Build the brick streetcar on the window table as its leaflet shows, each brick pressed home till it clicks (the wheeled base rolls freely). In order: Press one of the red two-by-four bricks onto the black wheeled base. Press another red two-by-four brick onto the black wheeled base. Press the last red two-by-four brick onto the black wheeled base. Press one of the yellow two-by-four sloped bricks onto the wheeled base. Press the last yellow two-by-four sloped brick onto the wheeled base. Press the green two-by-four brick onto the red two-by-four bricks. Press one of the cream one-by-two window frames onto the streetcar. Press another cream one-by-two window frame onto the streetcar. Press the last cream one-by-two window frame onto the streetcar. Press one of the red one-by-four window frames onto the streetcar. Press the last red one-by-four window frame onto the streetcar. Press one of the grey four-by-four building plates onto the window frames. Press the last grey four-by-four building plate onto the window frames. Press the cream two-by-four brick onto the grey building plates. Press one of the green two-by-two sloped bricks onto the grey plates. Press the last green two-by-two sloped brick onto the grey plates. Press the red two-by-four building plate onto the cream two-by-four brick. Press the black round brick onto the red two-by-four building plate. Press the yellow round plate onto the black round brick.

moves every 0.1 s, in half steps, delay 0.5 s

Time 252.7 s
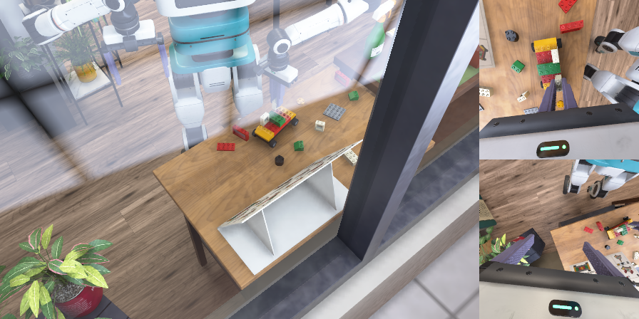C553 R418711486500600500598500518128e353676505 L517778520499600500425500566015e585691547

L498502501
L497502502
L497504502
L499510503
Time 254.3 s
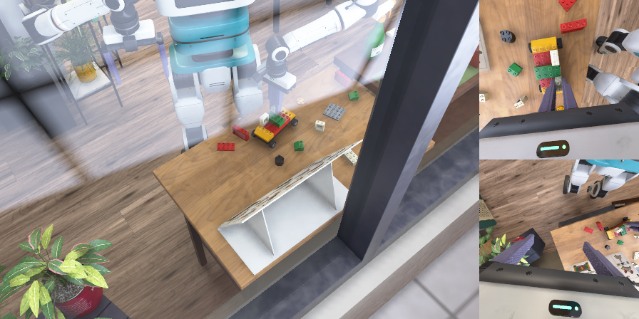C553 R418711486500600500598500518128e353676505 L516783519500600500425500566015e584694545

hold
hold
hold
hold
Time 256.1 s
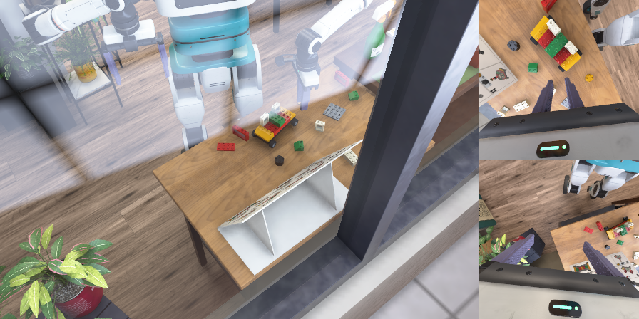C553 R418711486500600500598500518128e353676505 L544775512499600500493500600030e594687565

hold
hold
hold
L498526501
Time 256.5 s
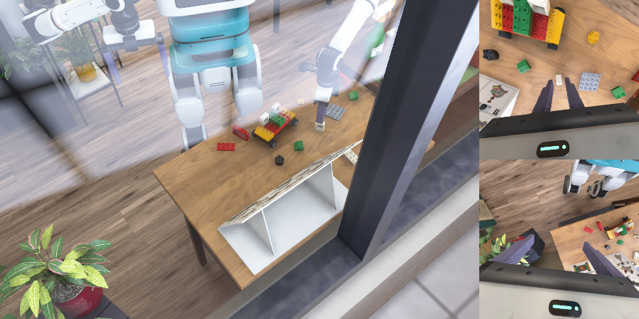C553 R418711486500600500598500518128e353676505 L556786509500600500536500593030e594688566

L500550500
L500548500
L500532500
L500516500
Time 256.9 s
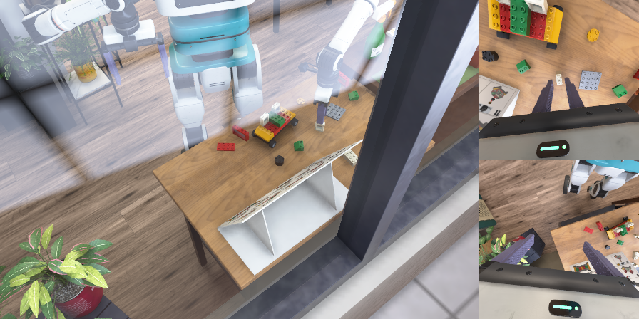C553 R418711486500600500598500518128e353676505 L556786508500600500536500593030e594688566

hold
hold
L500500500500500500478
hold
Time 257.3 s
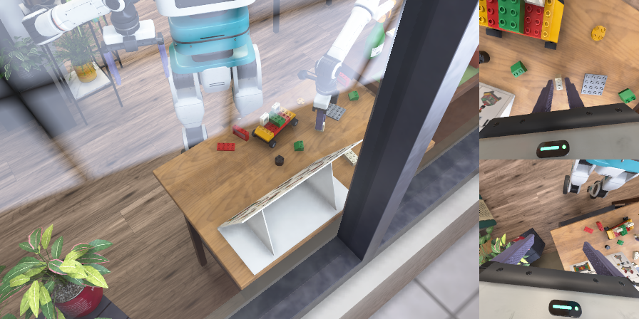C553 R418711486500600500598500518128e353676505 L556795508500600500536500593030e593692563

hold
hold
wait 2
L500448500
L496398501500494500500
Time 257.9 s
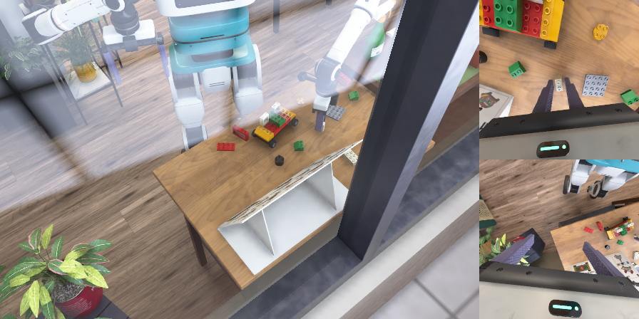C553 R418711486500600500598500518128e353676505 L556796508500600500536500593015e592692563

L479400502500466500500
L462426504501436502500e501478497
L445446503501422502500e496482479
L434460506500422500500e492488469
L428472507500422500500e488494460
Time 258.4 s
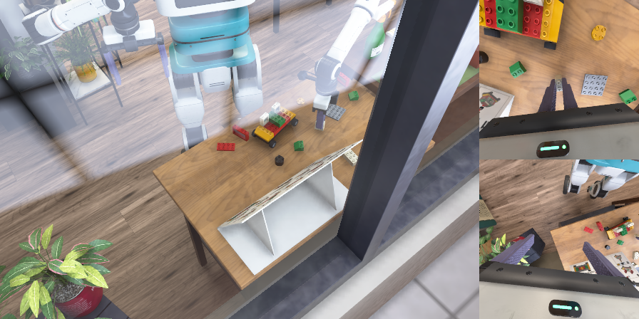C553 R418711486500600500598500518128e353676505 L556788508500600499535500594015e594689567

L424482505500420500500e485498452
L422496506501420502500e477500443
L427506506501426502500
L456506503500454500500
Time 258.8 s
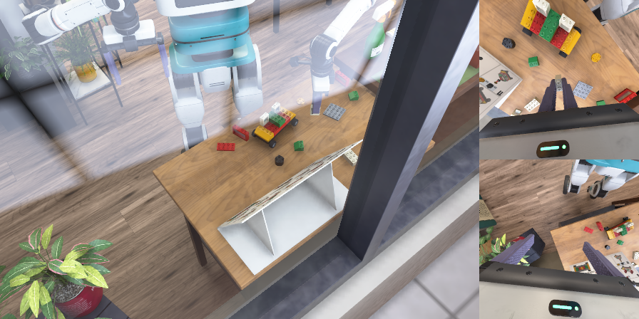C553 R418711486500600500598500518128e353676505 L546772509500600500488500599015e593685564

L487502502
L498502501499498503500
hold
L502500499
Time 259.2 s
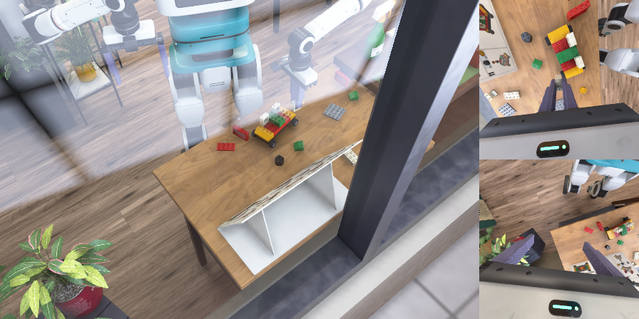C553 R418711486500600500598500518128e353676505 L529770511500600500434500575015e588685552

hold
hold
hold
hold
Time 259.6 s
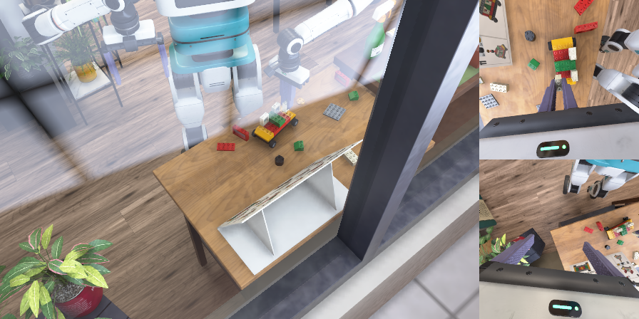C553 R418711486500600500598500518128e353676505 L526770512500600500424500565015e587685551

L501522502
L502542503
L501542502
L500530500
L497522499
L498518497
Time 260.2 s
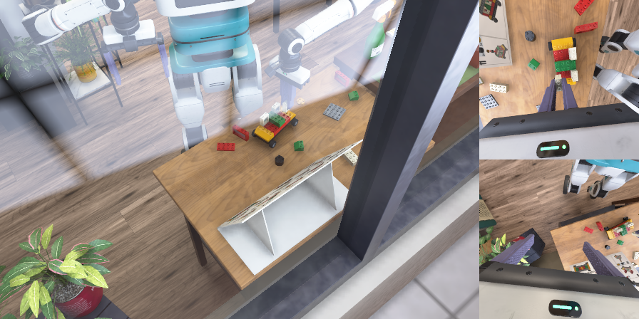C553 R418711486500600500598500518128e353676505 L526771511500600500424500566015e587686551

L498514497
L498512497
L497508499
L497502502
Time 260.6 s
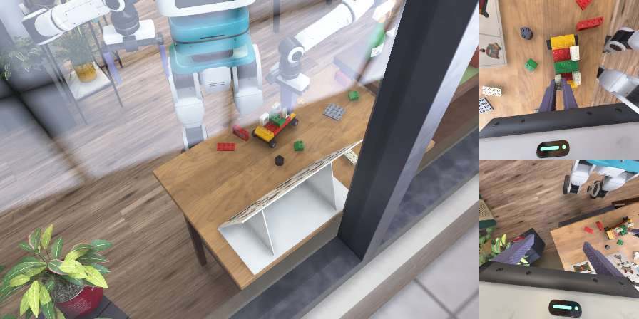C553 R418711486500600500598500518128e353676505 L526779512500600500424500566015e587690550

L498502504
hold
L498508501
L500514500
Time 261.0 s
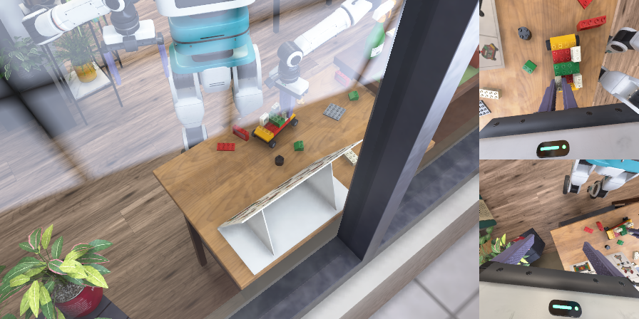C553 R418711486500600500598500518128e353676505 L525782511500600500424500566015e586691549

L501514502
hold
hold
hold
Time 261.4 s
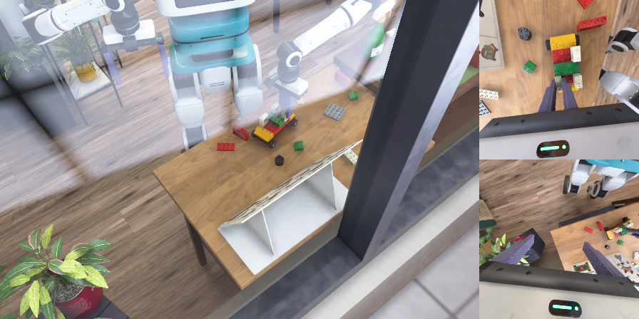C553 R418711486500600500598500518128e353676505 L525782511500600500424500565015e586691548

L503508501
L503504501
hold
L501502502
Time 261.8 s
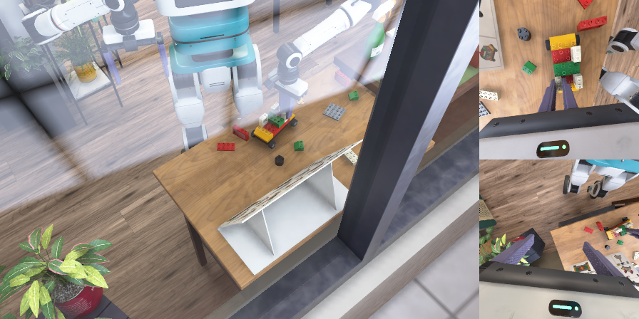C553 R418711486500600500598500518128e353676505 L525783511500600500424500566015e586691548

hold
hold
hold
L500502500500500500515
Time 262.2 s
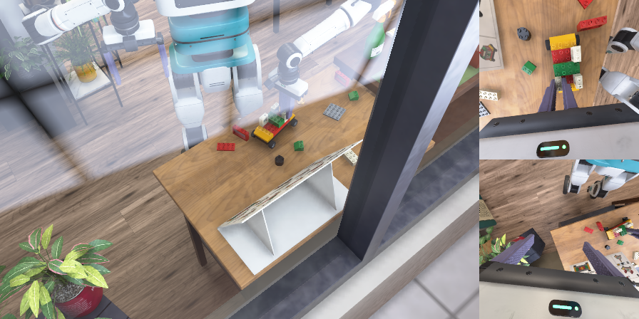C553 R418711486500600500598500518128e353676505 L525783511500600500425500566015e586691548

hold
hold
hold
hold
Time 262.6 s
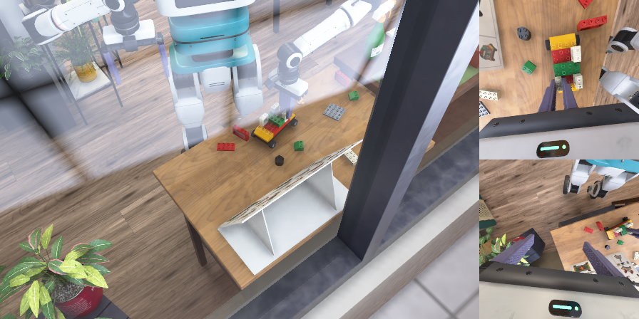C553 R418711486500600500598500518128e353676505 L525783511500600500424500566015e586691549

hold
hold
hold
L502456499e502476503
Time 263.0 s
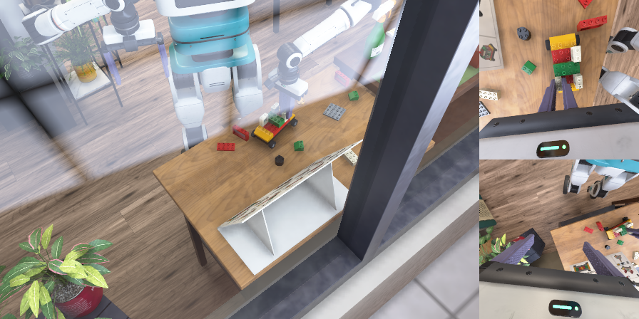C553 R418711486500600500598500518128e353676505 L525783511500600500425500566029e586691548

L500420500e509458511
L500442500
L500482500
hold
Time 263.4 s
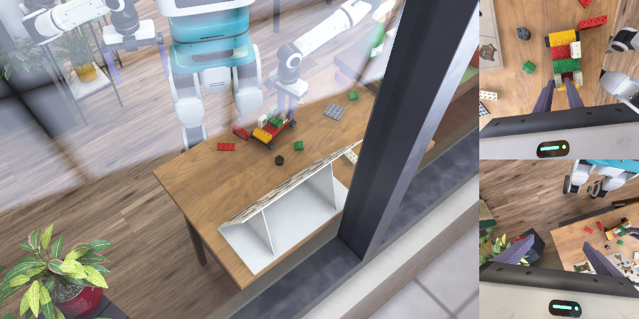C553 R418711486500600500598500518128e353676505 L525783511500600500425500566030e586691548

hold
hold
B500500498
B500500489
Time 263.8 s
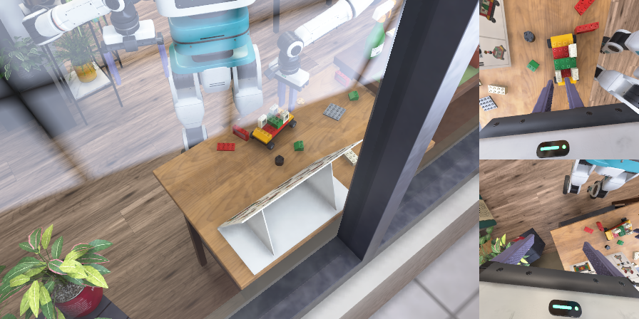C553 R418711486500600500598500518128e353677505 L525772511500600500425500566030e587686550

B500500472
B500500456
R496500501 L497500499 B500500450
B500500455
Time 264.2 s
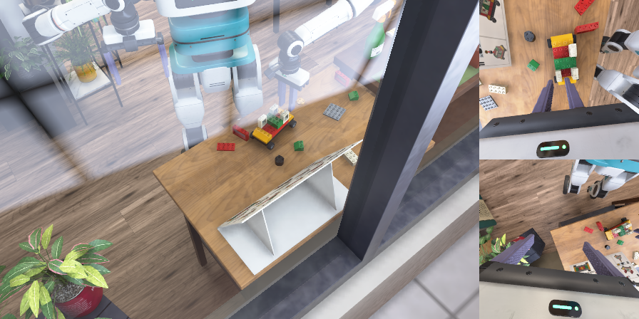C553 R418711486500600500598500517128e353676505 L525772511500600500425500566030e587686550

B500500469
B500500487
R504500499 L503500501
hold
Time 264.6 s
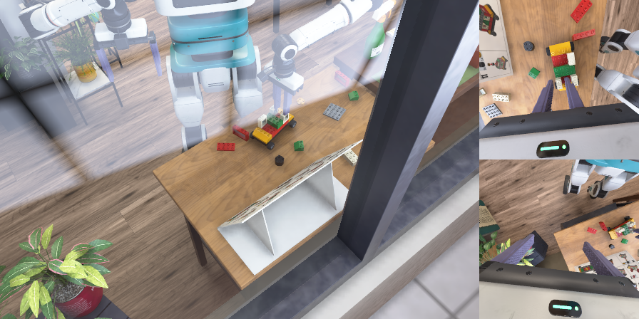C553 R408711491500600500600500508128e344676518 L517772505500600500431500573030e581686535

hold
hold
L534492508500462500500
L572486514500424500500
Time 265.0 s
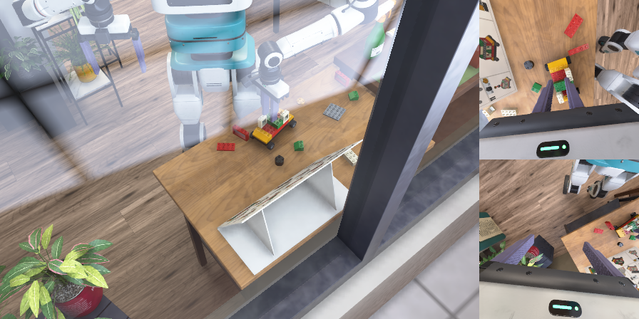C553 R400711495500600500600500500128e340677525 L510772500500600500437500578030e578686528

L585488508500412500500
L585494494500412500500
L584498482502414499500
L583500476502414499500
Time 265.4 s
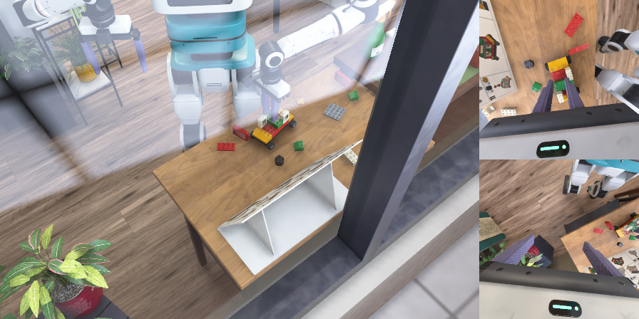C553 R401711495500600500600500500128e340676524 L512772501500600500434500575030e581686531

L581504470499412498500e515498533
L579506467499412498500e508496523
L578508462499414498500e504498514
L577510461500414500500
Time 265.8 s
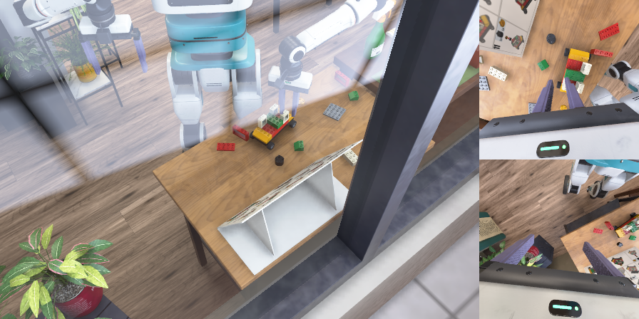C553 R401711495500600500600500500128e340676524 L530770501499600500402499517030e590686547

L572512457500414500500
L570514453501414497500
L568516450501414497500
L568518447499412498500
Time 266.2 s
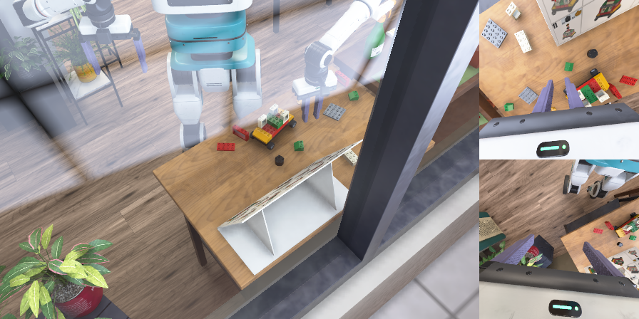C553 R401711495500600500600500500128e340676524 L548770493499600500413500451030e592686553

L564520445499412498500e486502461
L560522443499414498500
L555526439499414498500
L550530438499414498500
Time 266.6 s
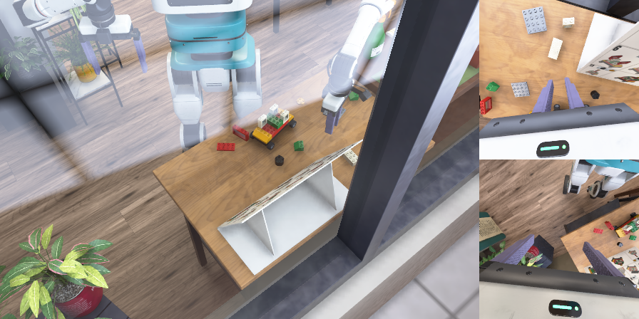C553 R401711495500600500600500500128e340676524 L564773483500600501462501407030e591687550

L542534433499414498500
L533534435499418498500
L518522459498450497500
hold
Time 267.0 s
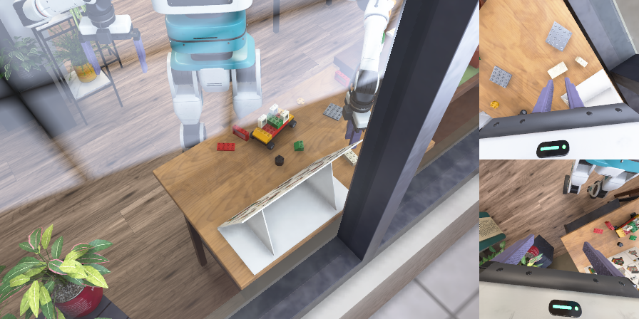C553 R401711495500600500600500500128e340677524 L578778470499600501529501404030e586689539

L502500499499500498500
hold
hold
L497528499
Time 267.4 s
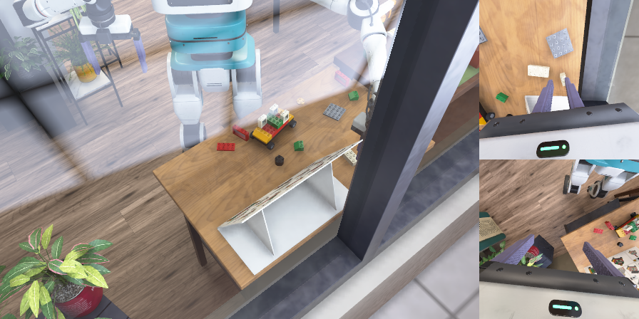C553 R401711495500600500600500500128e340676524 L586785457499600501579501439030e576694527

L496552498
L498550497
L501532497
L500516500
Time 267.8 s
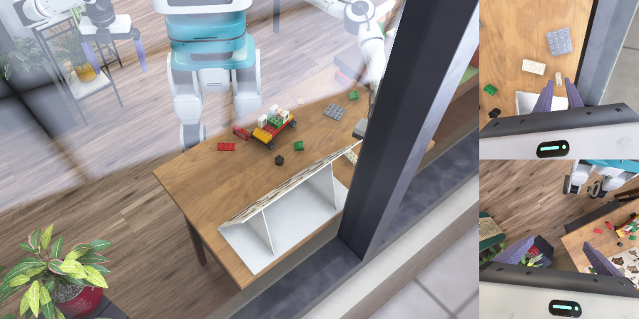C553 R401711495500600500600500500128e340677524 L587786456500600500581500441030e576695526

hold
L500500500
hold
hold
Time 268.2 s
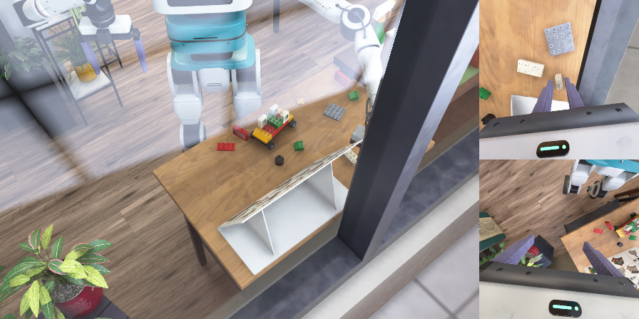C553 R401711495500600500600500500128e340677524 L586795456500600500581500441030e573700524

hold
L500500500500500500478
hold
hold
hold
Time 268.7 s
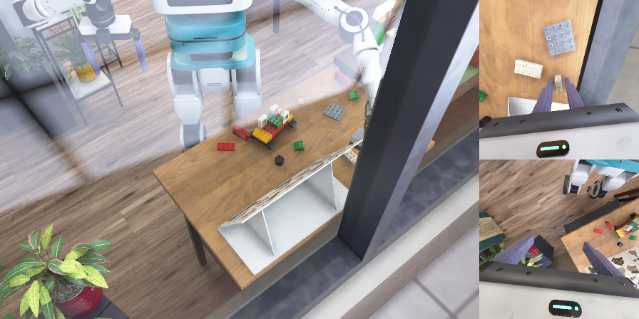C553 R401711495500600500600500500128e340677524 L586796456500600500581500441030e573700524

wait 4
L500446500
L498398504500506500500
L489406531500540500500
L476440557501574502500e550458568
L458458564501590502500e543466565
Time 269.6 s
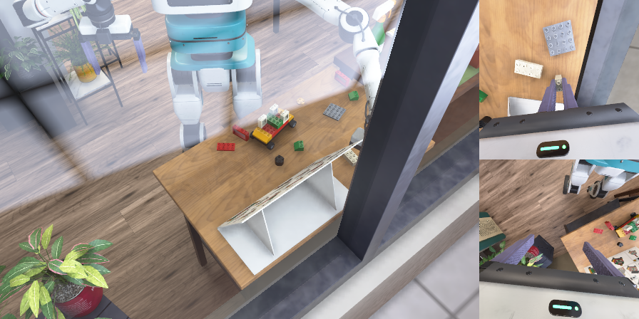C553 R401711495500600500600500500128e340677524 L586796456500600500581500441015e573700524

L443466559503594501500
L433472554503594501500
L426476547503592501500
L422482542503592501500
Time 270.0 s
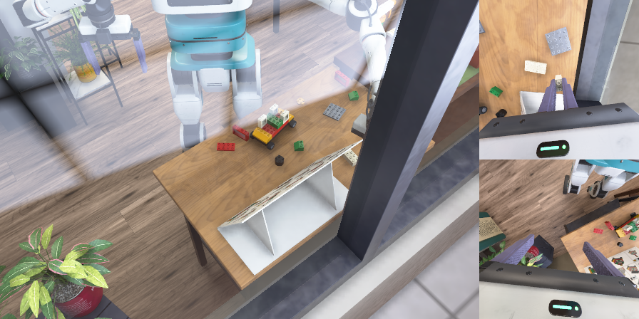C553 R401711495500600500600500500128e340677524 L584779460501600499566499425015e583689535

L420486539501592502500
L418488536501592502500
L418490533501592502500e497494495
L416494532501592502500e494492487
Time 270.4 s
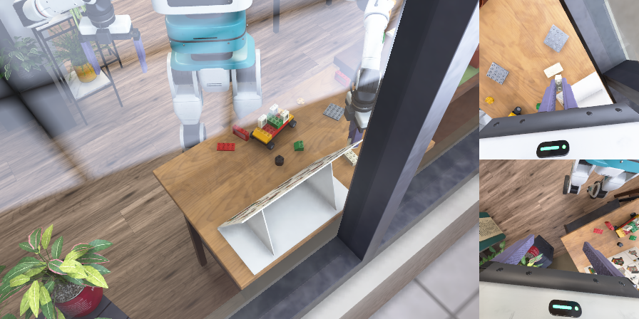C553 R401711495500600500600500500128e340677524 L572772473500600499502499400015e589686545

L416496529501592502500e491494479
L416498529500592500500
L416500529500590500500
L416504529501590502500
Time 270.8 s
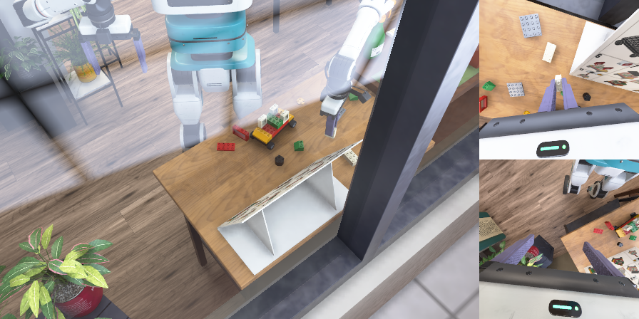C553 R401711495500600500600500500128e340676524 L554768481500600499435500424015e589685546

L416506529503592501500
L417512531500592500500e472498454
L425516531500584500500e474496457
L456510520501552502500
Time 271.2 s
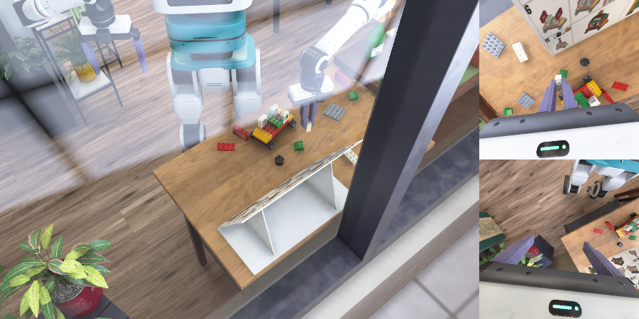C553 R401711495500600500600500500128e340676524 L535768489500600499401500485015e586685540

L487502506
hold
hold
hold
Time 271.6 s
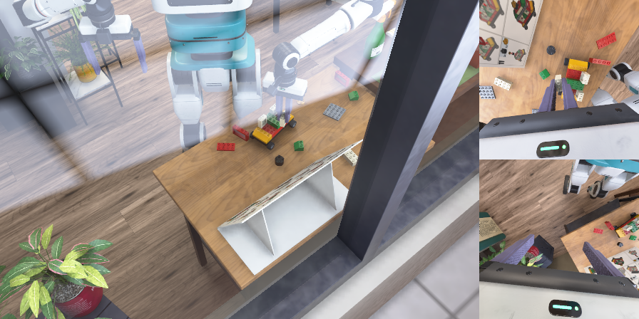C553 R401711495500600500600500500128e340676524 L517770496501600499415501553015e580685530

hold
L500500500
hold
hold
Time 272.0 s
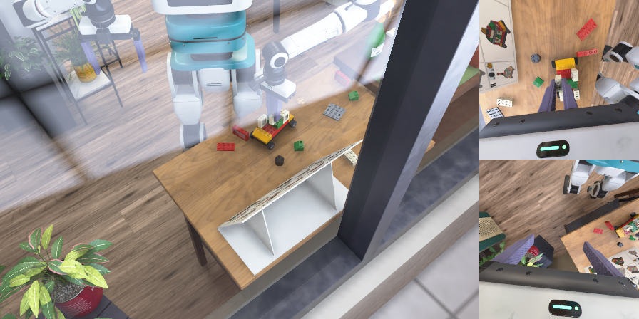C553 R401711495500600500600500500128e340677524 L514770498500600500424500565015e579685529

L496522498
L495544496
L499542498
L500528500
L501520502
L502518503
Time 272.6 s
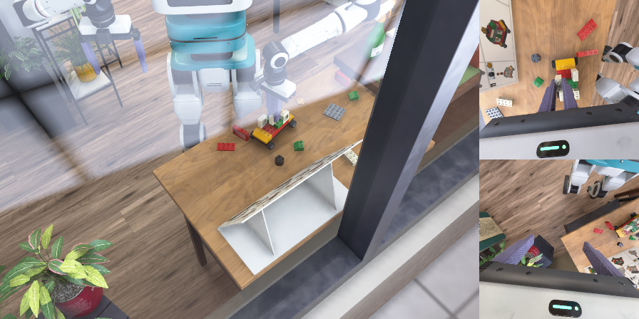C553 R401711495500600500600500500128e340677524 L513772497500600500424500564015e579686529

L502516503
L501512502
L501508502
L499504503
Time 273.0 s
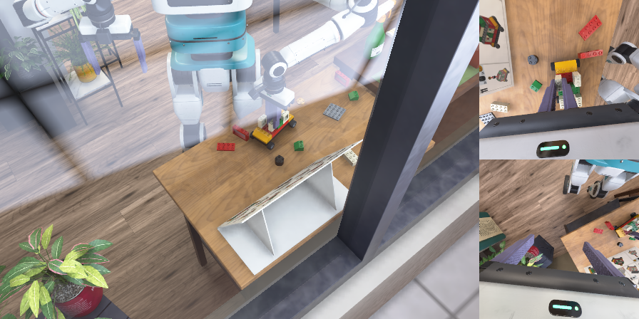C553 R401711495500600500600500500128e340677524 L513780497500600500424500564015e578689528

L498502504
L498504504
L499510503
L501516502
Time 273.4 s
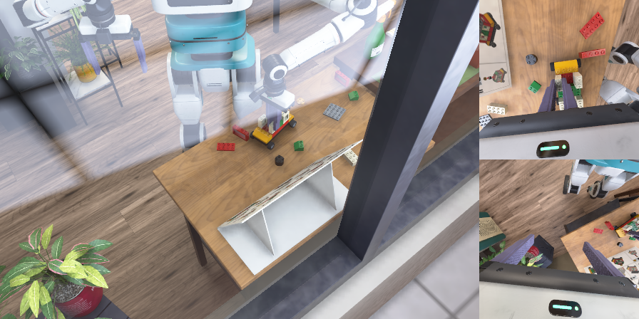C553 R401711495500600500600500500128e340677524 L513782498500600500424500564015e578690528

hold
L501512502
hold
hold
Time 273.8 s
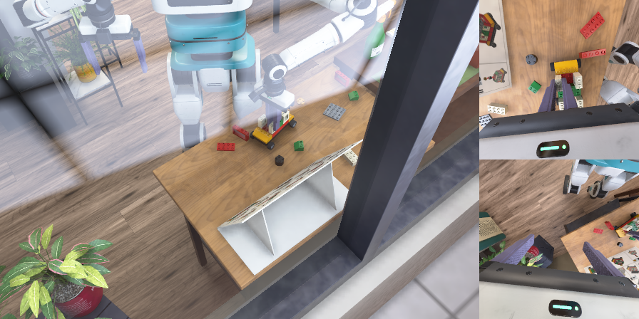C553 R401711495500600500600500500128e340677524 L513783498500600499424501564015e578690528

L502508503
L502504503
hold
hold
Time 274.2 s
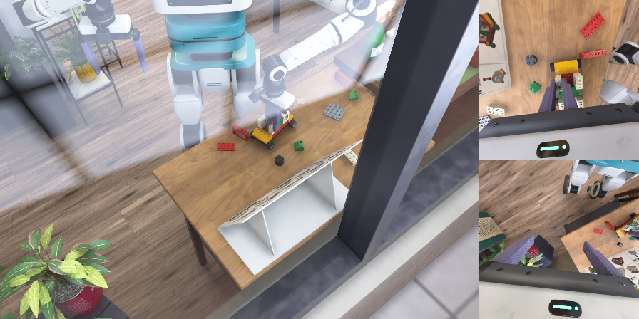C553 R401711495500600500600500500128e340677524 L513783497500600500424500564015e578691527

L501502502500500500515
hold
hold
hold
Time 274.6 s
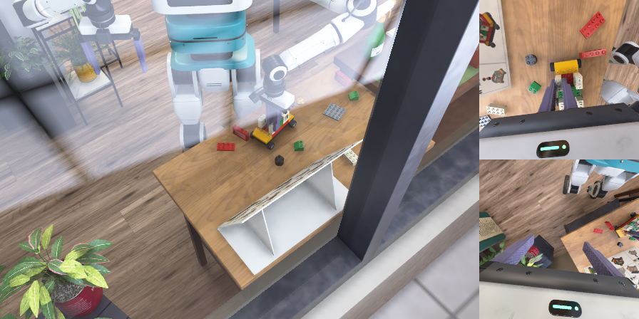C553 R401711495500600500600500500128e340677524 L513783498500600500424500564015e578691528

hold
hold
hold
L500456500
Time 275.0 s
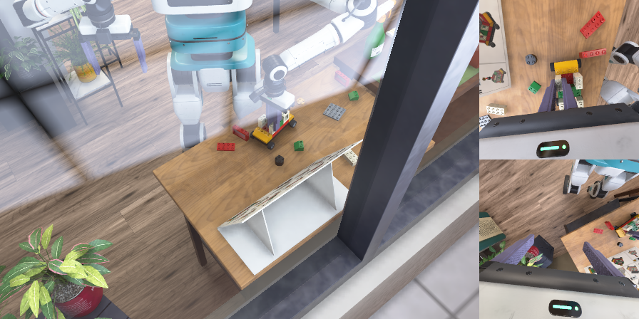C553 R401711495500600500600500500128e340677524 L514783498500600500424500564015e578691528

L500420500e508462509
L500442500
L500482500
hold
hold
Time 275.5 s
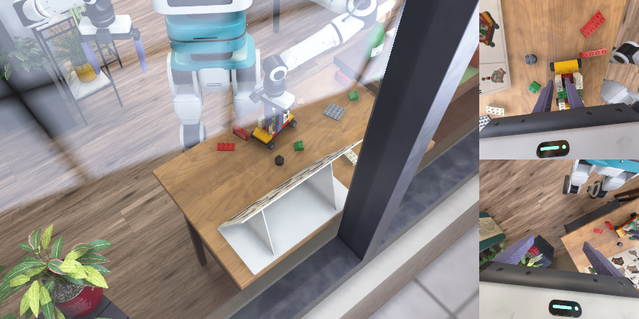C553 R401711495500600500600500500128e340677524 L514782498500600500424500564030e579689528

hold
B500500501
B500500511
B500500525
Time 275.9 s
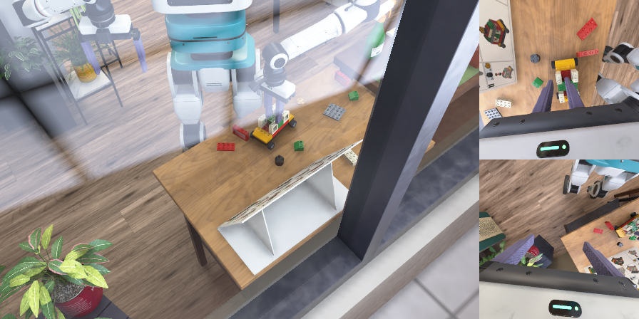C553 R401711495500600500600500500128e340676524 L514772498500600499424500565030e579686529

B500500533
R503500501 B500500528
hold
hold
L504498507500500500540 B500500500
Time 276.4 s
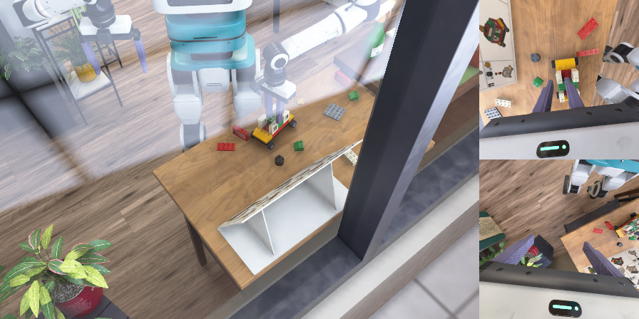C553 R403711494500600500600500502128e343676520 L516772499500600500422500563030e581685534

L536490539500506500540
L568484573500510500540
L581488588500512500540
L582496590500512500540
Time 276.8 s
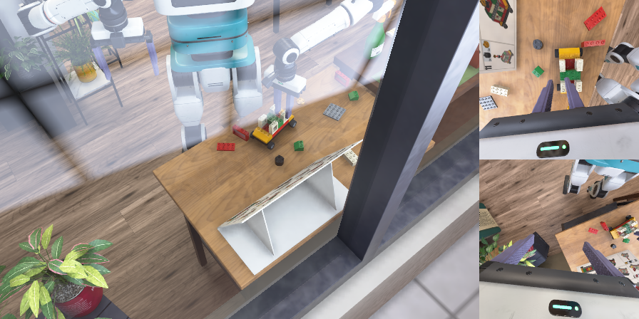C553 R410711490500600500600500509128e347676514 L522772503500600499418500558030e584686540

L582504590502512499529
L582510590502514499500
L582514590502514499500
L580516591502512499500e463508657
